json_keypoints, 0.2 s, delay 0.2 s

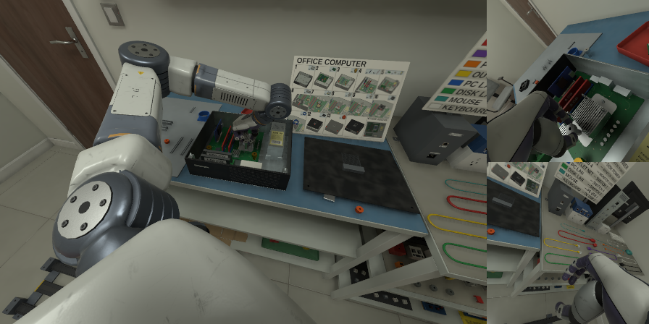R 423 -268 186, 0 0 -100, 100 0 0, 37, tips 15 20 124, 24 73 125, 6 73 125, -10 40 66, -22 39 60. L 467 406 67, 0 0 -100, 25 -97 0, 5, tips 15 -33 124, 15 -61 126, 7 -45 63, -10 -42 56, -22 -42 51. Base. Head 45 48. Camera 105 56 507, 47 48 -74, 71 -70 0
{"right": {"points": [423.1, -268.0, 306.4, 394.1, -268.1, 186.5, 451.4, -268.1, 186.3], "thumb": [14.5, 20.4, 124.0], "index": [23.9, 72.6, 125.2], "middle": [6.4, 72.9, 125.1], "ring": [-9.9, 40.0, 66.0], "little": [-21.6, 39.0, 59.6]}, "left": {"points": [467.2, 405.7, 186.9, 469.9, 393.6, 66.8, 463.6, 418.0, 66.9], "thumb": [14.7, -32.9, 124.1], "index": [15.4, -61.2, 125.5], "middle": [6.8, -45.1, 62.9], "ring": [-10.4, -42.0, 56.2], "little": [-22.2, -41.7, 50.7]}, "base": [0.0, 0.0, 0.000], "head": [0.789, 0.837]}

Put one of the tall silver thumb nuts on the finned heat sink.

{"right": {"points": [423.2, -268.1, 306.4, 394.1, -268.2, 186.5, 451.5, -268.2, 186.3], "thumb": [14.6, 20.3, 124.0], "index": [23.7, 72.8, 125.0], "middle": [6.4, 73.1, 125.2], "ring": [-10.0, 40.2, 65.5], "little": [-21.3, 39.1, 59.3]}, "left": {"points": [466.9, 406.9, 185.5, 467.8, 396.3, 65.5, 466.9, 416.3, 65.4], "thumb": [15.9, -46.1, 119.9], "index": [17.4, -47.6, 121.2], "middle": [6.8, -45.1, 62.7], "ring": [-10.6, -42.1, 56.1], "little": [-21.6, -41.9, 51.3]}, "base": [-0.2, 0.1, 0.000], "head": [0.787, 0.837]}
